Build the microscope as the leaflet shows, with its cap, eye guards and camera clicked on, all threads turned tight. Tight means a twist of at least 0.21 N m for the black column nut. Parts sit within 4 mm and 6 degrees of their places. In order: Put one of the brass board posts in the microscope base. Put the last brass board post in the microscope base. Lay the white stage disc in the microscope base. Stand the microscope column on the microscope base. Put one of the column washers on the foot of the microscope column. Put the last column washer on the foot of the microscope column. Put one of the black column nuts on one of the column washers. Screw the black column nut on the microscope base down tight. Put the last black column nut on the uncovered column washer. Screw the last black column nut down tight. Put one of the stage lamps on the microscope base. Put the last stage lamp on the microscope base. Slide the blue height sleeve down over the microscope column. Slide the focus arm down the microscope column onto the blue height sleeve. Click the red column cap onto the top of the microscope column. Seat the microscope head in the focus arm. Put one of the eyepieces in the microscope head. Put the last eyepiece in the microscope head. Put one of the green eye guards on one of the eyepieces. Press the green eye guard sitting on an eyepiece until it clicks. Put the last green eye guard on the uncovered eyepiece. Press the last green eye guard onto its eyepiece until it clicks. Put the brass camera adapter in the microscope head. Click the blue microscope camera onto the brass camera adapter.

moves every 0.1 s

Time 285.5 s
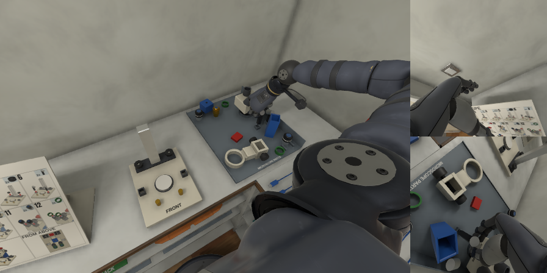C551 R560635395527583549414544472016t516531624i524561625m505562625r490543555l478542551e608553322 L383553298500600500564500423096t515512623i521394624m504394625r487393622l472396602e374539210 E460550

R473492481500505500500
R464490473500509500500
R459490468500512501500
R458491467500514501500
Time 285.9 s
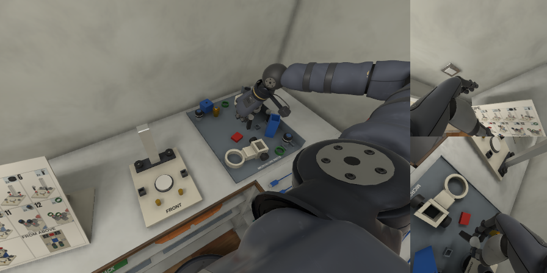C551 R545631384533583545411544485016t516531624i524561625m505562625r490543555l478542551e608552323 L383553298500600500564500423096t515512623i521394624m504394625r487393622l472396602e375539210 E460550

R460492466499516501500
R461494464499518501500
R463495463500518501500
R465497463500518500500
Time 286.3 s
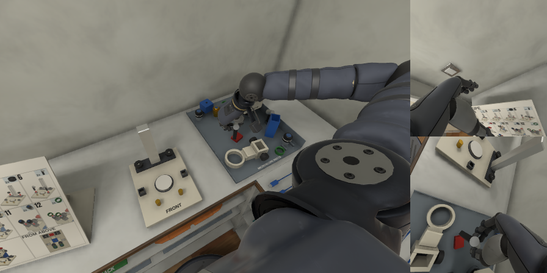C551 R529628368542583536410543507016t516531624i524561625m505562625r490543555l478542551e604555328 L383553298500600500564500423096t515512623i521394624m504394625r487393622l472396602e375539210 E460550

R467498463500519500500
R469499463500519501500t501521493
R469500464500519501500e469512526
R469501465499519500500e461514528
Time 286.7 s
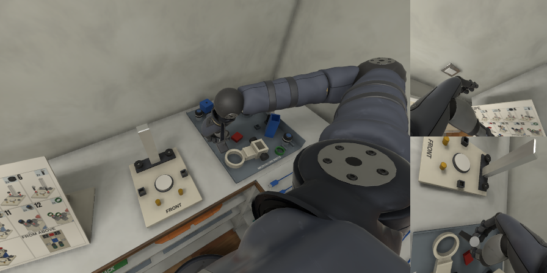C551 R516628353550584524415542531016t515531624i524561625m505562625r490543555l478542551e593561338 L383553298500600500564500423096t515512623i521394624m504394625r487393622l472396602e374539210 E460550

R467500468500518500500
R465502469500518500500
R462501471500519501500
R460501473500519501500
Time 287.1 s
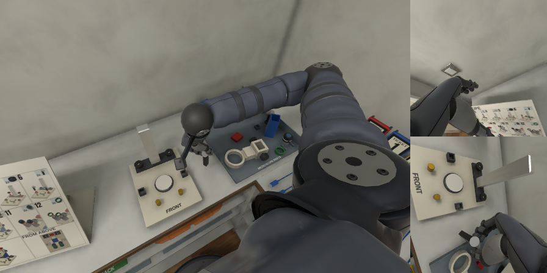C551 R501629339553584509426541553016t515531624i524561625m505562625r490543555l478542551e572569349 L383553298500600500564500423096t515512623i521394624m504394625r487393622l472396602e375539210 E460550

R458500476500518500500
R455500478500518500500e432515508
R452501479500518500500e431502506
R450501482501517500500e431488503
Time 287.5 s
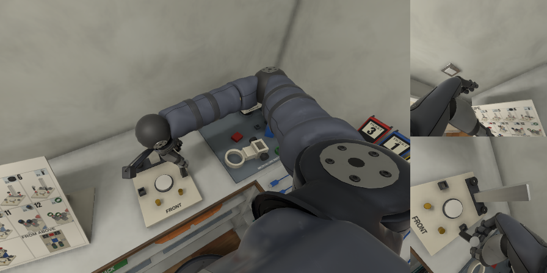C551 R481629330554584495442541571016t515531624i524561625m505562625r490543555l478542551e544574353 L383553298500600500564500423096t515512623i521394624m504394625r487393622l472396602e375539210 E460550

R449500485501516500500e434479499
R449500486500515501500e439476494
R450501486500512501500e442475489
R451502486501509501500t500520493m500487494e447486484
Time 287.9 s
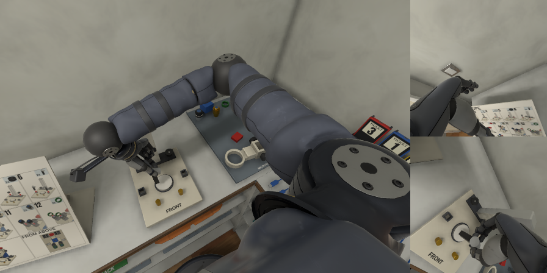C551 R460629324552584485458540581016t515531624i524561625m505562625r490543555l478542551e517565351 L384553298500600500564500423096t515512623i521394624m504394625r487393622l472396602e375539210 E460550

R458506487501505501500e458499483
R471511488500502501500
R485510492
R495505496
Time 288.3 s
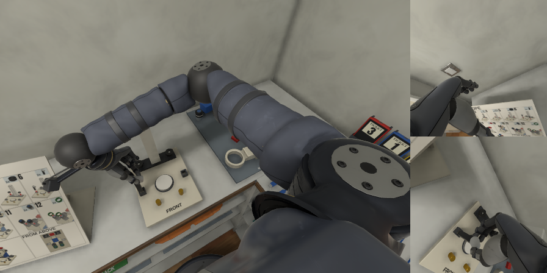C551 R449633319551584484460540583016t515531624i524561625m506562625r490543555l478542551e504566345 L384553298500600500564500423096t515512623i521394624m504394625r487393622l472396602e375539210 E460550

R500501500500500500500
hold
hold
R500501499
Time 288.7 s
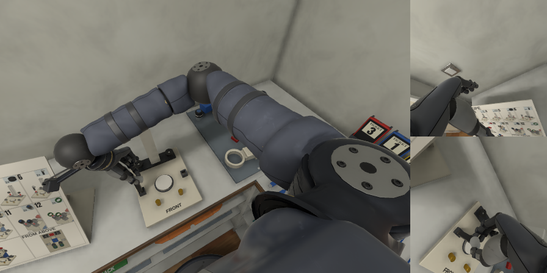C551 R448633319551584484460540583016t515531624i524561625m506562625r490543555l478542551e503566345 L383553298500600500564500423096t515512623i521394624m504394625r487393622l472396602e375539210 E460550

R500503499502499499500
R500504499503498498500
R500504500
R500505500501499499500
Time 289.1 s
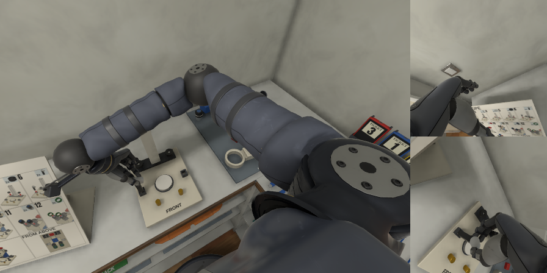C551 R448635319553584487460539583016t515531624i524561625m506562625r490543555l478542551e502567344 L383553298500600500564500423096t515512623i521394624m504394625r487393622l472396602e375539210 E460550

R500506500
R500506500
R501505500
R501505499
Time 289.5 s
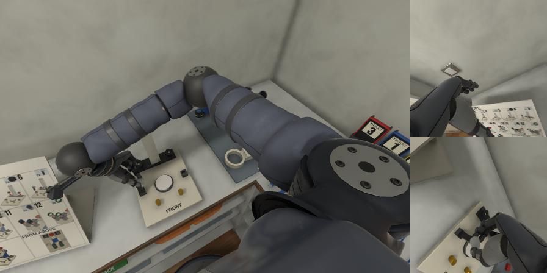C551 R449637319554583488459539583016t514531624i524561625m506562625r490543555l478542551e501568344 L383553298500600500564500423096t515512623i521394624m504394625r487393622l472396602e375539210 E460550

R500506500
R500506500
R500505500
R500504500
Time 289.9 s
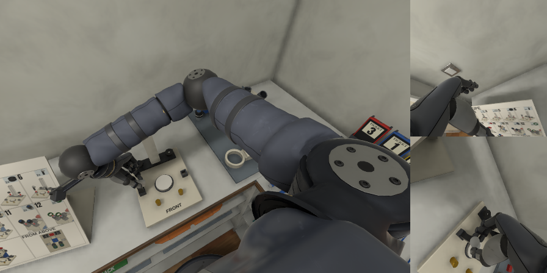C551 R448640319554583488459539583016t514531624i524561625m506562625r490543555l478542551e501570343 L383553298500600500564500423096t515512623i521394624m504394625r487393622l472396602e375539210 E460550

Rt502520493
hold
hold
R500500500
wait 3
Rt502518495i498491497m500489495
Rt501507498i499496499m500495498
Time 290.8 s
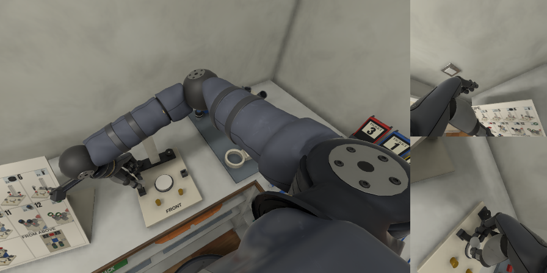C551 R448640319554583488459538583016t515531624i523561625m506562625r490543555l478542551e501570343 L383553298500600500564500423096t515512623i521394624m504394625r487393622l472396602e375539210 E460550

Rt500499500i500501500m500501500
Rt500498500i500502500m500502500
Rt500498500i500503500m500504500
Rt500497500i500504500m500504500
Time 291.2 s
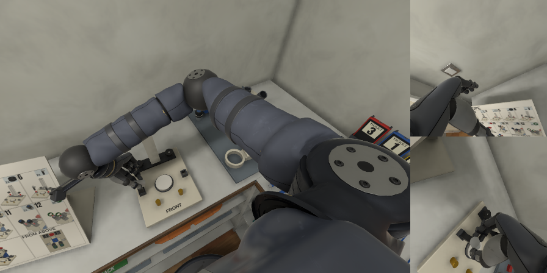C551 R448640319554583488459539583021t514528624i523563625m506564625r490543555l478542551e501570343 L383553298500600500564500423096t515512623i521394624m504394625r487393622l472396602e375539210 E460550

Rt500494500i500508500m500507500r500498504l501498502
Rl501498503
Rr500498507l501498506
Rr500500504
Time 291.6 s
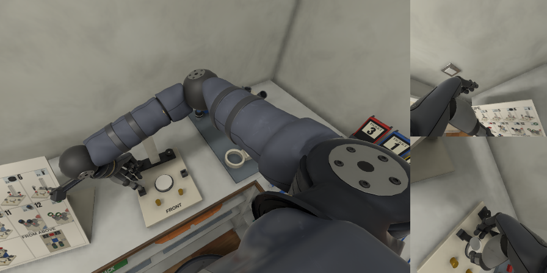C551 R448640319554583488459539583033t514522624i523571625m506571625r490541560l479539555e501570343 L383553298500600500564500423096t515512623i521394624m504394625r487393622l472396602e375539210 E460550

Rr500500504
R496493501l500500502
R492485503t501500500r500500502l500500502
R500484505r500500502
